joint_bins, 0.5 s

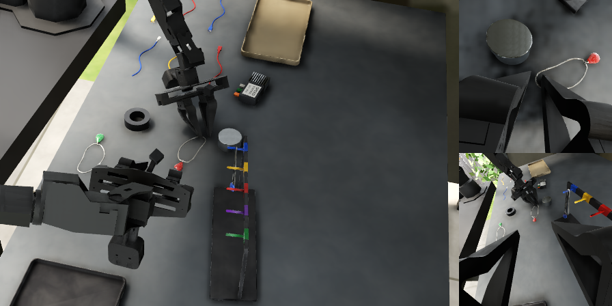R joints 24 35 69 63 65 89, 522 -88 203, -3 87 -50, 100 3 0, 44. L joints 25 29 109 75 15 90, 510 209 11, 44 -47 -77, -72 -70 2, 15. Camera 788 -796 1034, -15 68 -72, 96 28 7

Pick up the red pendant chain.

128 128 128 128 128 128 169 127 128 128 129 128 127 34
